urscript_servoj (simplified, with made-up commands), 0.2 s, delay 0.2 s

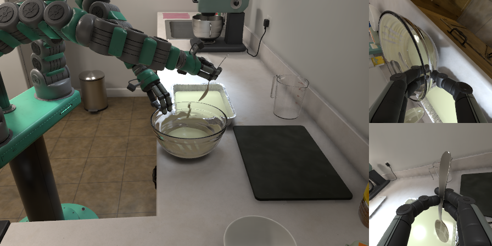R joints 29 10 -26 16 116 18 21, 848 48 223, 63 69 -37, 61 -73 -32, 0, tips 0 9 133, 12 16 147, -12 16 147. L joints -20 8 -1 26 22 4 -33, 702 -60 96, 60 -29 -75, -59 47 -66, 1, tips 0 8 144, 12 -9 147, -12 -9 146. Camera 996 -954 597, -21 84 -51, 97 25 2
right: servoj([0.5095, 0.1818, -0.4561, 0.2713, 2.0163, 0.3071, 0.3631])
right: rq_move(255)
right: set_thumb([0.000, 0.009, 0.133])
right: set_index([0.012, 0.016, 0.147])
right: set_middle([-0.012, 0.016, 0.147])
left: servoj([-0.3568, 0.1313, -0.0187, 0.4514, 0.3784, 0.0759, -0.5762])
left: rq_move(254)
left: set_thumb([0.000, 0.008, 0.144])
left: set_index([0.012, -0.009, 0.147])
left: set_middle([-0.012, -0.009, 0.146])

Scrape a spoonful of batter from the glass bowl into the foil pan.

right: servoj([0.4651, 0.1610, -0.3954, 0.2832, 1.6738, 0.2609, 0.9024])
right: set_thumb([0.000, 0.012, 0.132])
right: set_index([0.012, 0.009, 0.145])
right: set_middle([-0.012, 0.008, 0.145])
left: servoj([-0.3597, 0.1296, -0.0139, 0.4545, 0.3767, 0.0705, -0.5798])
left: rq_move(255)
left: set_thumb([0.000, -0.007, 0.138])
left: set_index([0.012, 0.016, 0.132])
left: set_middle([-0.012, 0.018, 0.129])
